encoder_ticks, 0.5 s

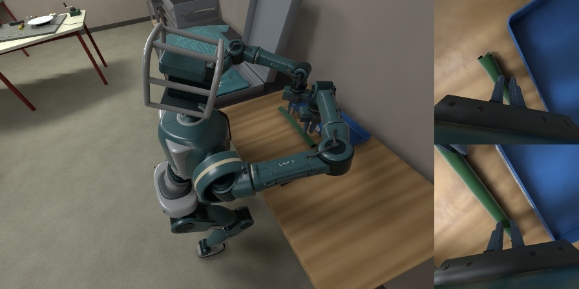R joints 105 19 -98 80 104 -91 -6, 506 -66 46, 0 -2 -100, 92 -40 1, 16. L joints 113 18 -112 76 -65 82 -80, 525 83 38, -1 0 -100, 74 -68 -1, 12. Torso joints 246. Base. Camera -44 -518 710, 18 62 -76, 93 -36 -7
3247,2267,938,2961,3231,1013,1975,16,3332,2253,770,2917,1310,2981,1133,12,246,0,0,2048

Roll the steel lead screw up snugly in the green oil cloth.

3212,2272,951,2978,3198,1017,1756,35,3330,2254,769,2919,1308,2978,1134,12,246,0,0,2048
